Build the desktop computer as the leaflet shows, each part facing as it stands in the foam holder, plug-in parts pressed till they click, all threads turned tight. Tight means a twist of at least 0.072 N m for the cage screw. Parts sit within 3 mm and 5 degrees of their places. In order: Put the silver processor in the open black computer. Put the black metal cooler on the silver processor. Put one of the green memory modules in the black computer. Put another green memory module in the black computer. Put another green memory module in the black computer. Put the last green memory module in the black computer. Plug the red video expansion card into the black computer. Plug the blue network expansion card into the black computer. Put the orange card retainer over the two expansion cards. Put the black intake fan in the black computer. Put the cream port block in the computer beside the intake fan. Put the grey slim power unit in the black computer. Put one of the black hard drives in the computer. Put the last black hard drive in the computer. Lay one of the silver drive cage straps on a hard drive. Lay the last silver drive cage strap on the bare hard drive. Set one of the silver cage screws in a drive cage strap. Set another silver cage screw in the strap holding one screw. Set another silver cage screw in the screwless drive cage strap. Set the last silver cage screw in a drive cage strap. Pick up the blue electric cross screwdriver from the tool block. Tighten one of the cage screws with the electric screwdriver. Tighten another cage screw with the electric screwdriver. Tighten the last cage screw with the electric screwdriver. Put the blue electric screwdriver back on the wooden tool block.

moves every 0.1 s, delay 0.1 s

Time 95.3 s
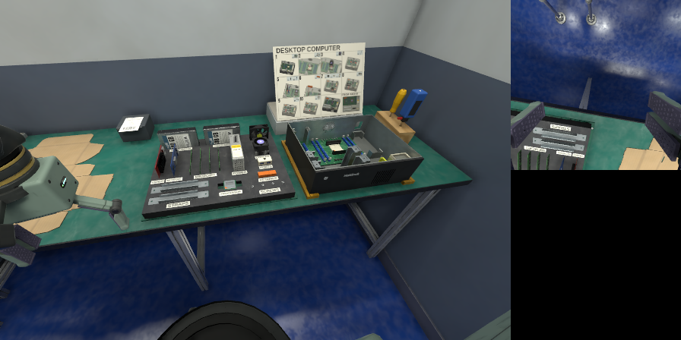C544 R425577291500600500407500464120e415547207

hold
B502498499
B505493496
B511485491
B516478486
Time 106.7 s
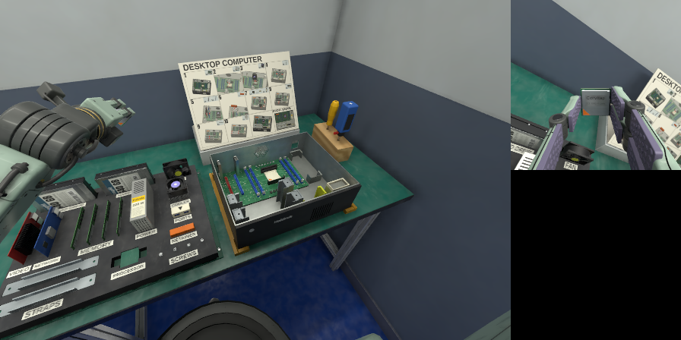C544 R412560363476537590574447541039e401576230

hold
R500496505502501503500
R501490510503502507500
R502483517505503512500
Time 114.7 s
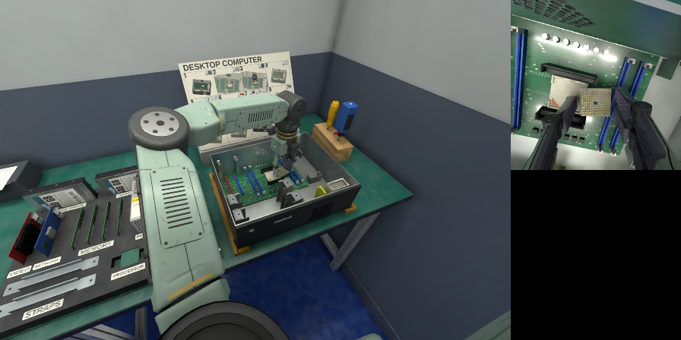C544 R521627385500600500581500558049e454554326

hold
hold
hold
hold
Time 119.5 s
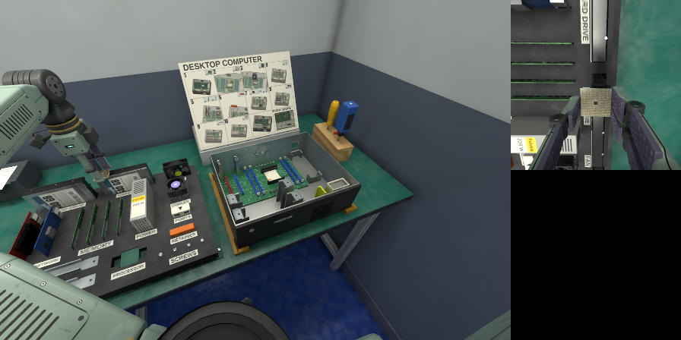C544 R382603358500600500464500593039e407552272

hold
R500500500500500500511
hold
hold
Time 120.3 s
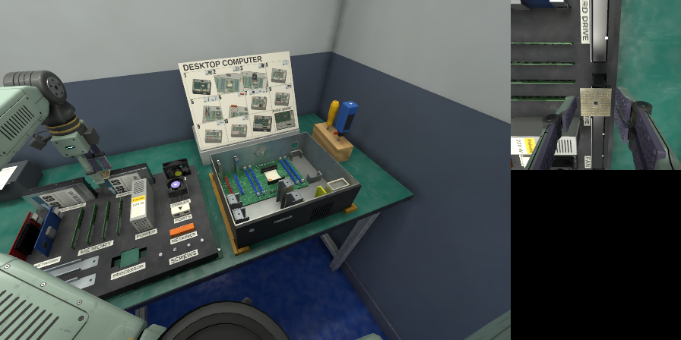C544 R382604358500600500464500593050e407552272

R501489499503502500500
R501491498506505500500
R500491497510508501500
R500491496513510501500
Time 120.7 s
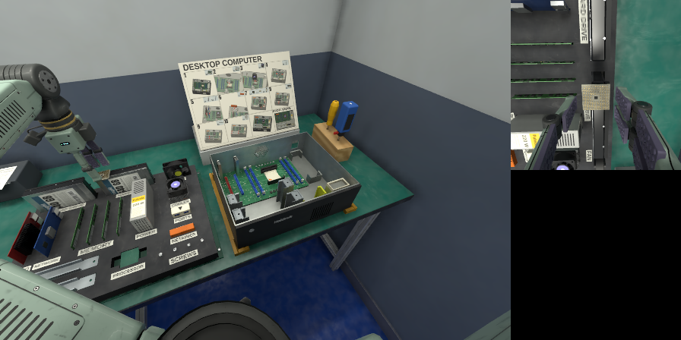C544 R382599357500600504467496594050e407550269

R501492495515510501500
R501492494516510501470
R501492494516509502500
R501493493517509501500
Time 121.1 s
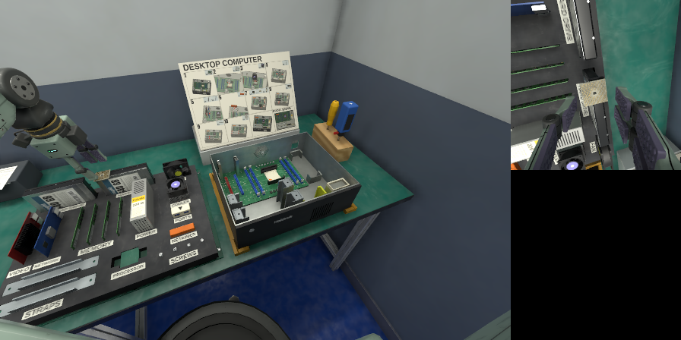C544 R382596355500597525481475595050e404552253

R501494492517508501500
R501495492517507501500
R502497493518506502500
R502498492518506502500
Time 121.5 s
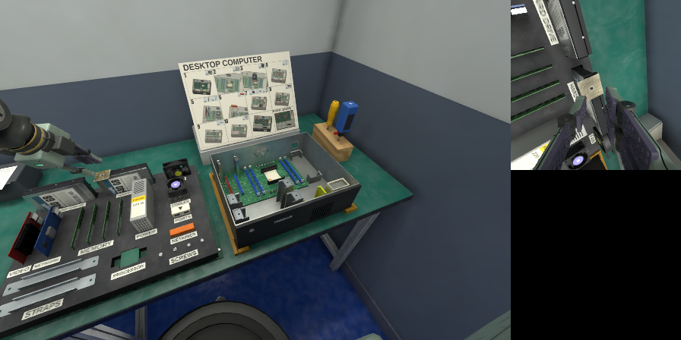C544 R383593352501588548493452587021e402560237

R502498491518505502500
R502499491518504501500
R503501491519502501500
R503502491519501501500
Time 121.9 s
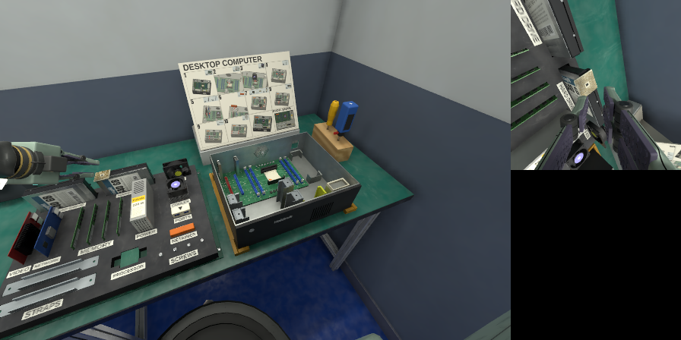C544 R384592349503572570501430572020e403573222

R503503491519500502500
R503504491519498502500
R503506492518497501500e519550479
R503508493518495500500
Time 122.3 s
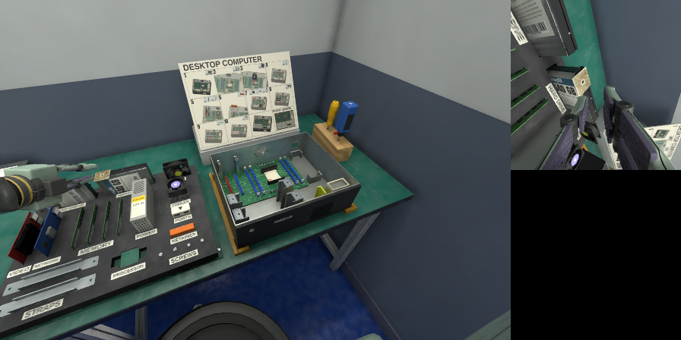C544 R385593345501550587503413550020e409591209

R503509494518494501500
R503511495517492501500
R503511496515491500500
R503512497514490500500
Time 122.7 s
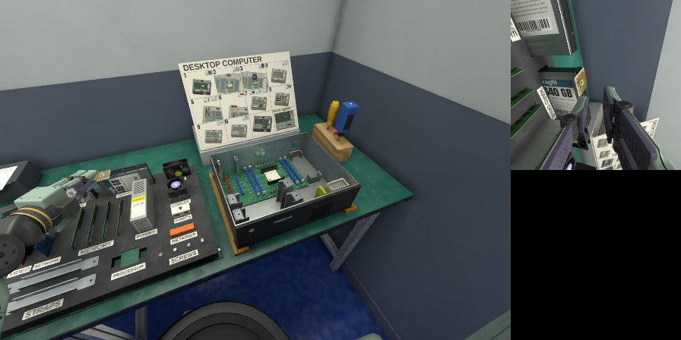C544 R386597342492526596500403526020e419612203

R502512499512490501500
R502513501510490501500
R501512503508490501500
R500512504506490501500
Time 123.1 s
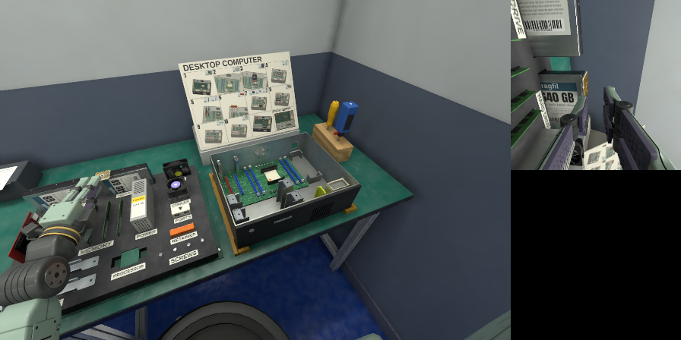C544 R387602341477507597499400507020e431630203

R500511504504491501500
R499510503503492501500
R500506502
hold
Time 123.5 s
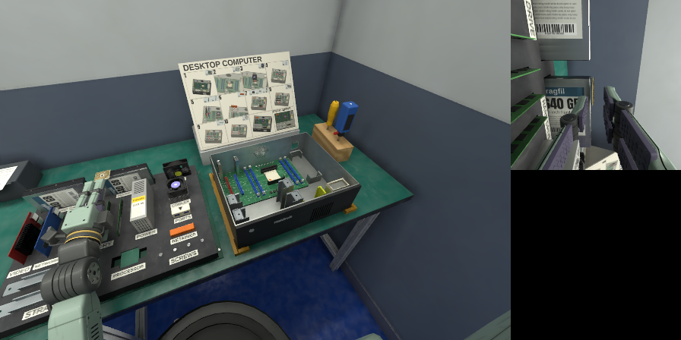C544 R387607343465500594500400500020e443647212

hold
hold
R499499502498500499506
R498498504496500499500
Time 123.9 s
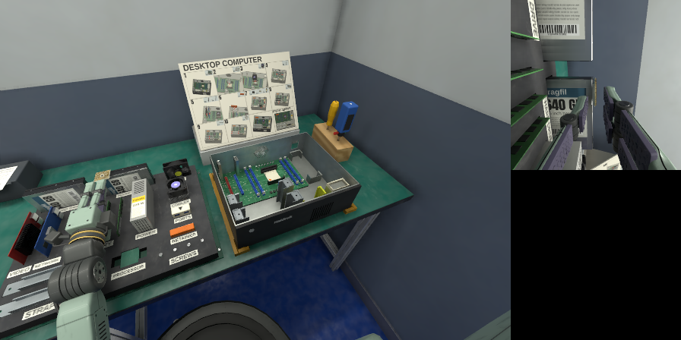C544 R387607343464500593500400500020e444648213

R497497507493500498500e483491506
R496497509492500497500e477487508
R496497510493500497500e479488509
R497499509495499498500e485491509
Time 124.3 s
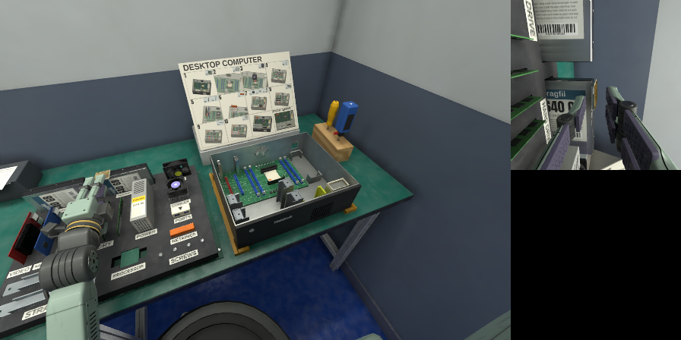C544 R386606346464511593497401510026e437645215

R496500510
R496501511
R496501509
R498500505
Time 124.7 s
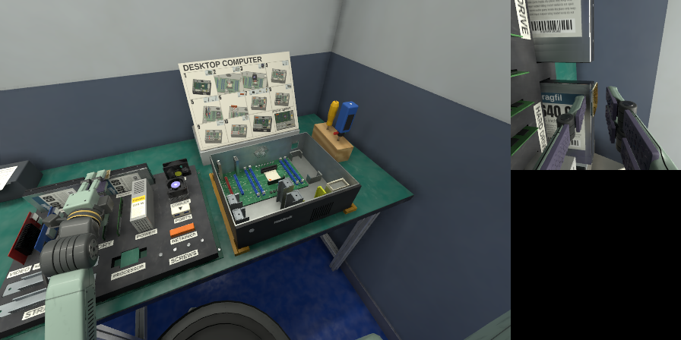C544 R384606351464514592495401513026e432642219

R499500502
hold
hold
R500500500500500500474
hold
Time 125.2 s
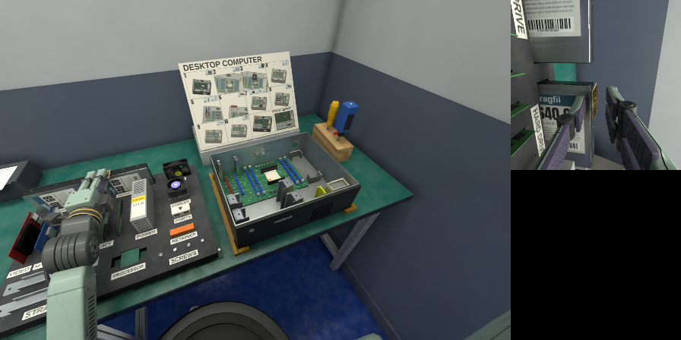C544 R384606352464514592495401513026e432642221

hold
hold
hold
hold
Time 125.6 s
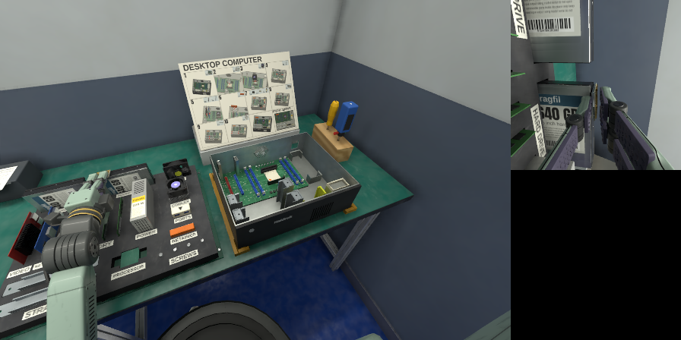C544 R384606352464514592495401513006e432642221

hold
hold
hold
hold
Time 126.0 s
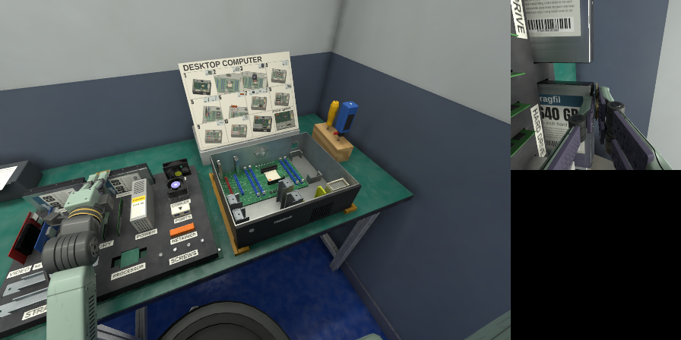C544 R384606352464514592495401513005e432642221

R500496500
R499491500
R495486498
R489484496
R480486492e486481491
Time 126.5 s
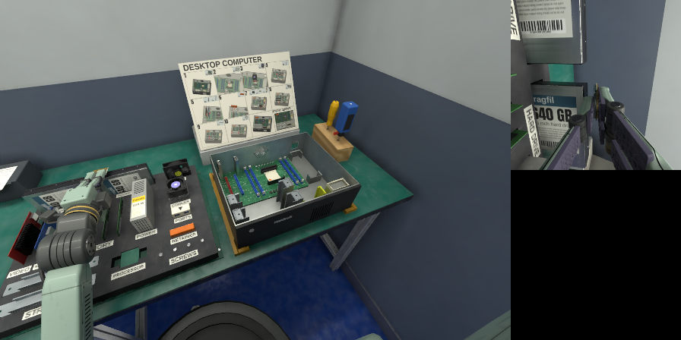C544 R383603352463514592495401513005e430640221

R473491489e487479487
R470495487
R473498489
R481499492
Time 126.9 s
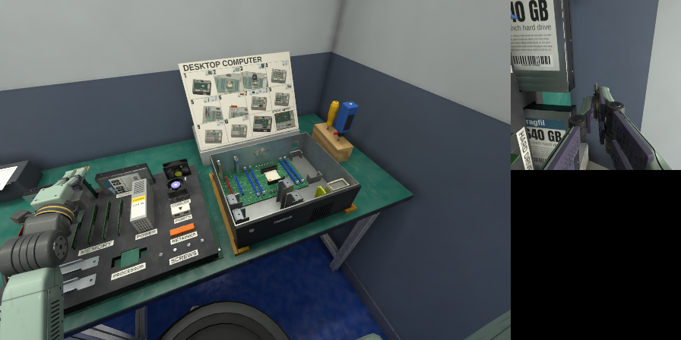C544 R373599348464514592495401513005e424633217

R488499495500500501500
R495499498497501507500
R498500499494502515500e494486491
R500500500490504525500
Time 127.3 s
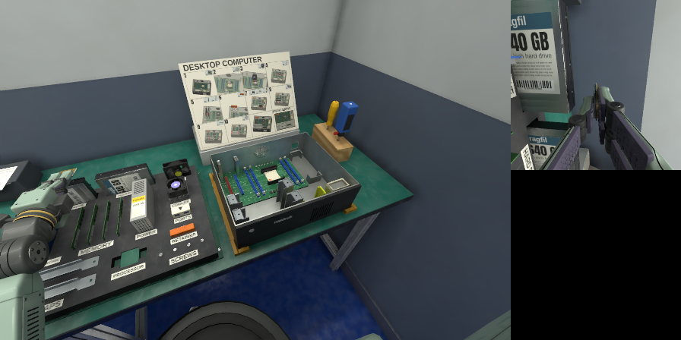C544 R367598345464514592500401515005e423629214

R500500500487505533500
R500500500484506539500e489466483
R500500500482507545500
R500500500481508549500e488454482
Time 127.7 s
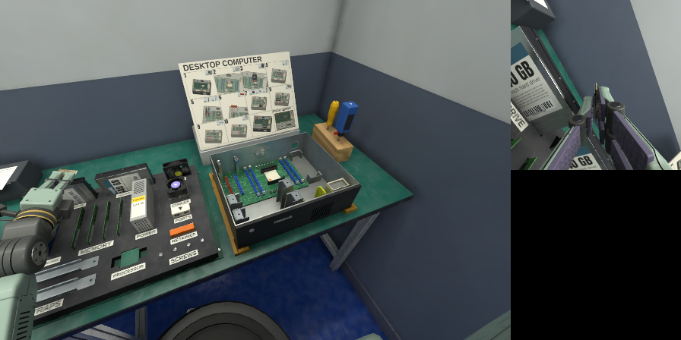C544 R367598345464514592544415530005e419619208

R500500500481508549500
R500500500480507549500e491457490
R501500500480507549500
R501500500480508550500e496476496
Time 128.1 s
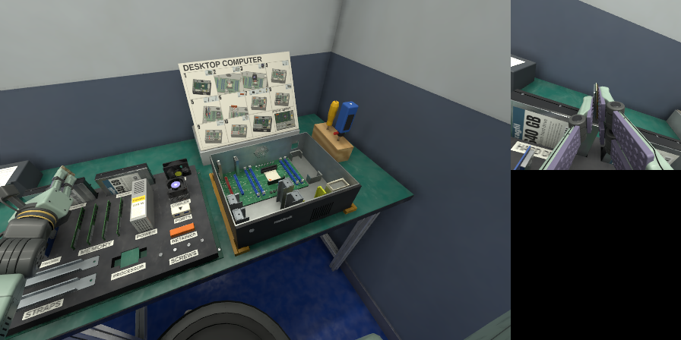C544 R367599345464514592589477539005e414601203

R500500500480508550500e498491500
R499500500480508550500e499495500
R500500500481507549500e499494500
R500500500482507547500e500498499
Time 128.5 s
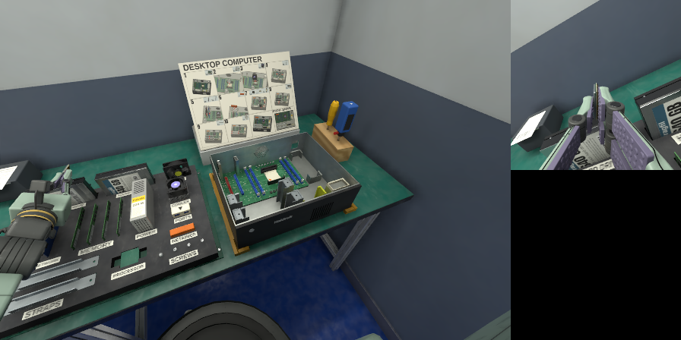C544 R367598345464514592581554523005e413594202

R500500500483507543500e500500500
R500499500485506538500e500500500
R500499500487505533500e500500500
R500500500490503525500
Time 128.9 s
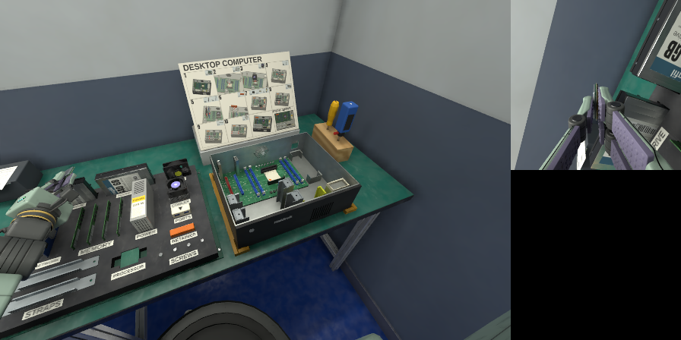C544 R367598345465514592533594498005e413593202

R500500500493502517500e500501500
R501500500496502510500
hold
hold
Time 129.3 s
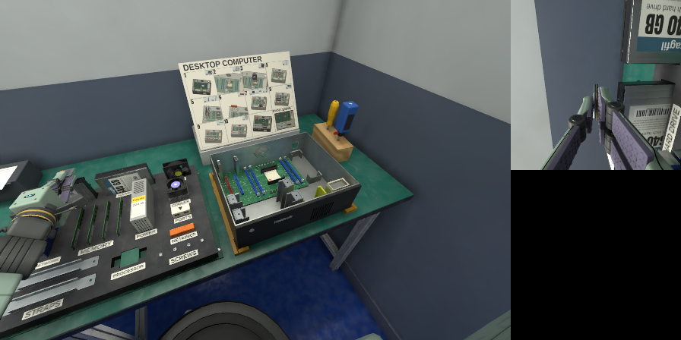C544 R367598345464514592505599487005e413593202

R499502500
R500505500
R500510500e503516501
R500513500
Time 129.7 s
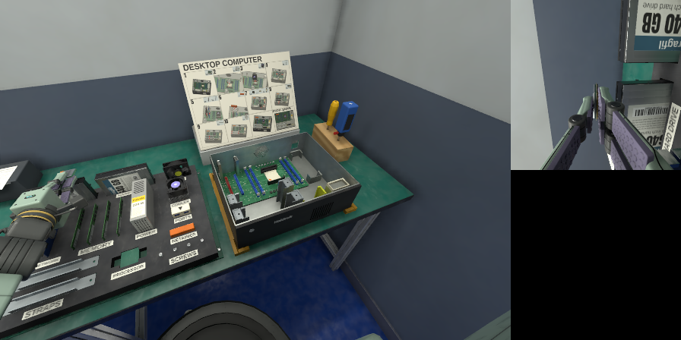C544 R367599345465514592505599487005e413593202

R500514500
R500512500
R500508500
R500506500
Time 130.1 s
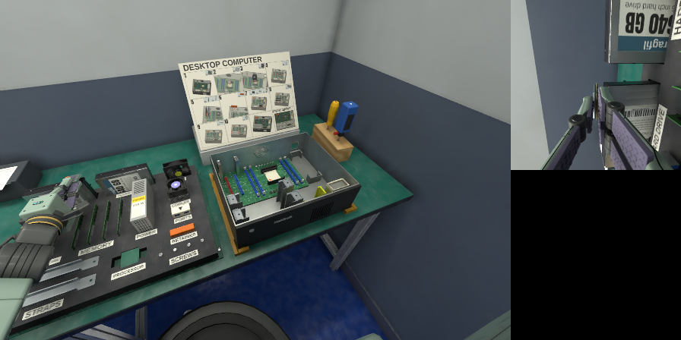C544 R367605345464514592505599487005e415600202

hold
hold
hold
R500500500500500500520
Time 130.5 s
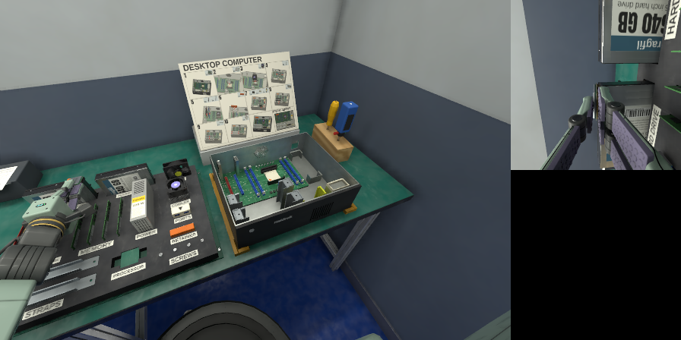C544 R367606345464514592505599487005e415601202

hold
hold
hold
hold
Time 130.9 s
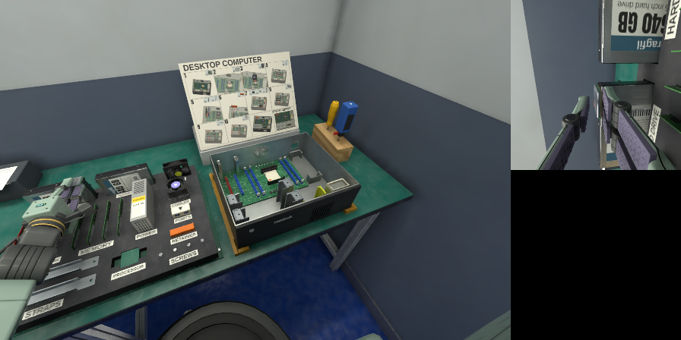C544 R367606345464514592505599487021e415601202

hold
R501499497
R504498491
R505498487
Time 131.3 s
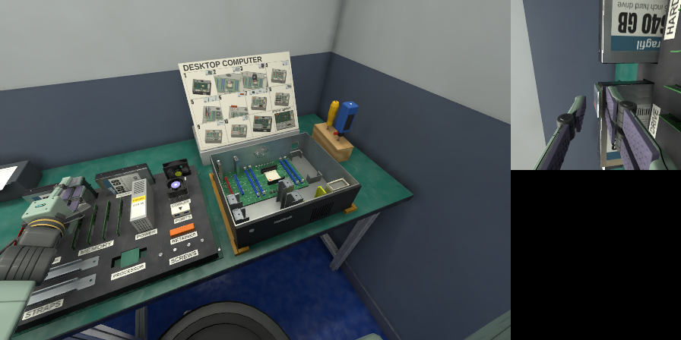C544 R367606344464514592505599487026e415601202

R506497486
R505495488497500499500
R503492491493500497500
R502490494489500496500
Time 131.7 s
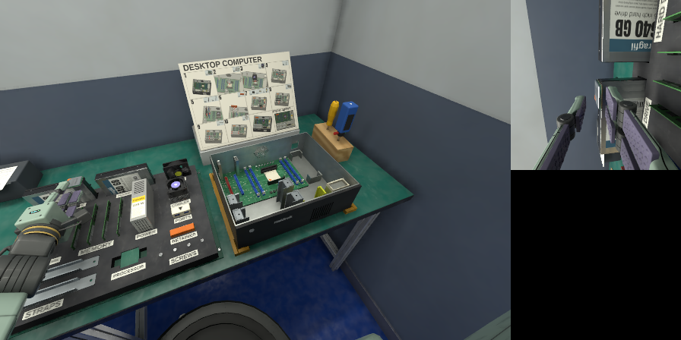C544 R369605339464517592506599484026e418598196

R502490497487500495500
R501491498489500495500e496437507
R500495499494500498500e499477503
Re499512501
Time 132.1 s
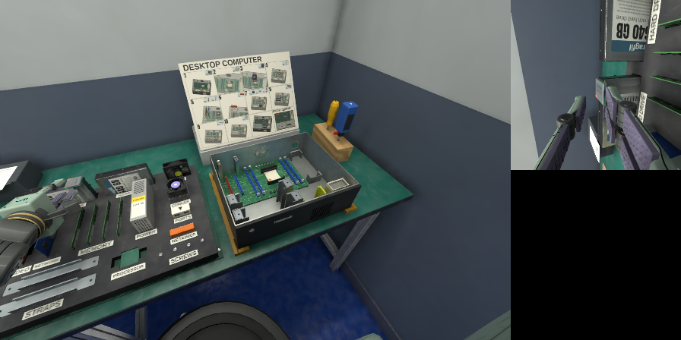C544 R370600337466534588512594469026e415571197

Re499530498
Re500532499
Re501535500
Re501537504
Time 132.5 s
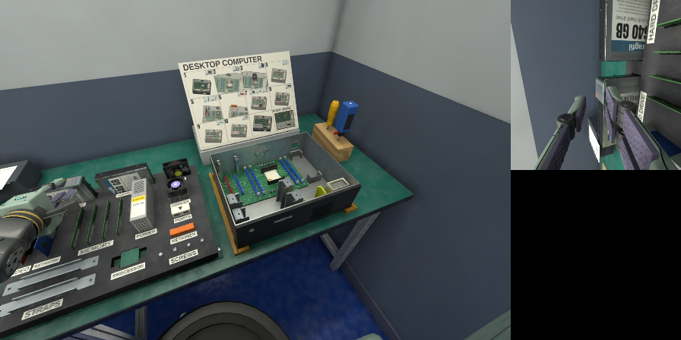C544 R370600337466534588512594468026e415580197

Re502539505
R500500500499500499524e502536507
R500495500494500497500e496511510
R499490500487500495500e488478512
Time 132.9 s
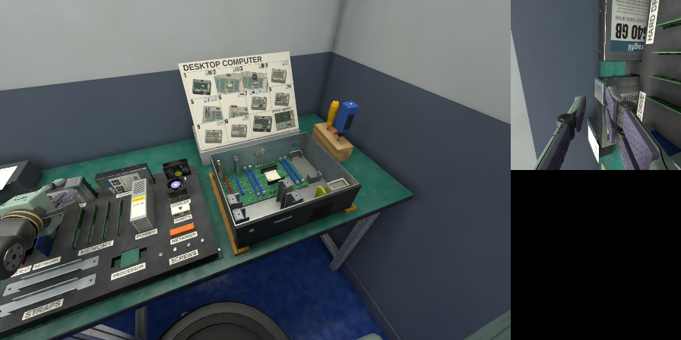C544 R370600337467536587513593466028e416596198

R499488501483500494500e484456515
R499489503483500493500
R499490505483500493500
R498492506482500493500
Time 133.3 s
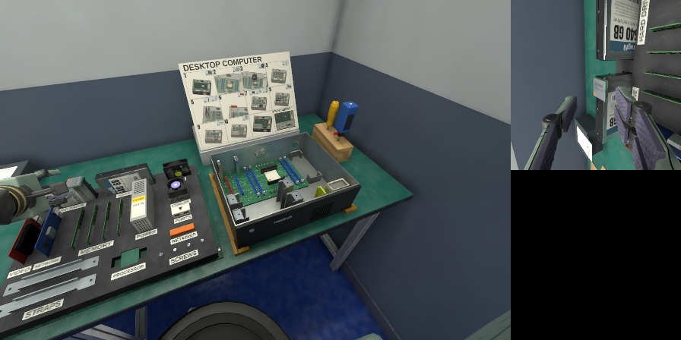C544 R370596338471558576521581446050e410582205

R497493507482499493500
R497494508482499493500
R496495510482500493500
R496497510482500493500
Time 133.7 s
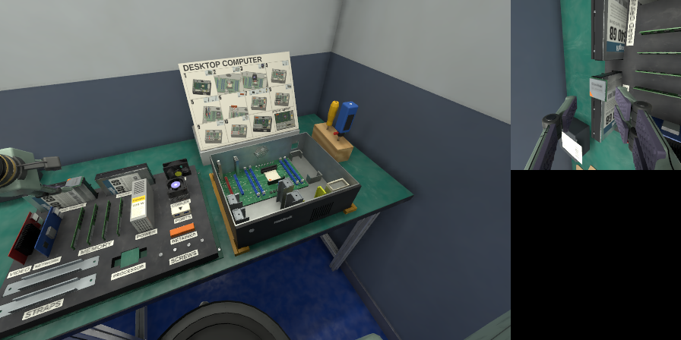C544 R368593341478579557529561427050e405565218

R496500510482500494500
R496501511482500494500
R496503511482500493500
R496504510482500493500
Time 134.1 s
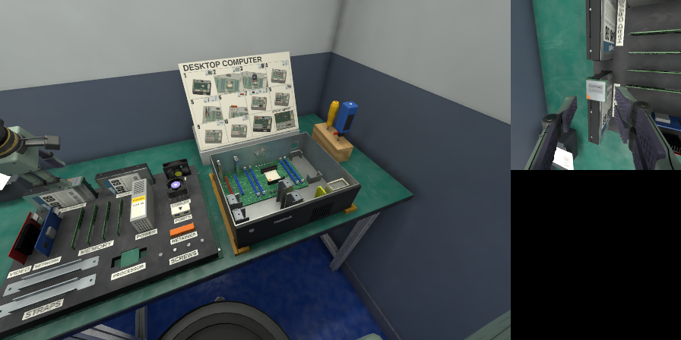C544 R367593346487593535534537413050e403556238

R496506509482500494500
R496508509483500494500
R497509508485500495500
R498509506488499496500
